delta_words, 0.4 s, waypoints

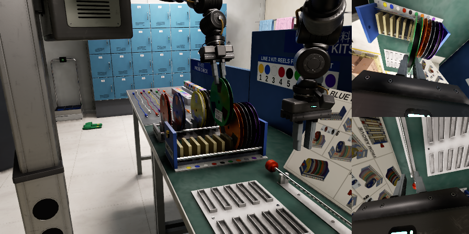R 317 273 651, 0 100 0, -97 0 -25, 22. L 150 149 953, 9 94 -33, 97 0 26, 14. Base. Camera 413, -1 28 96, 100 3 0

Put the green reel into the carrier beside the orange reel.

R up 1 near 1 L right 4 down 29 near 17 tipaway 0 close 4
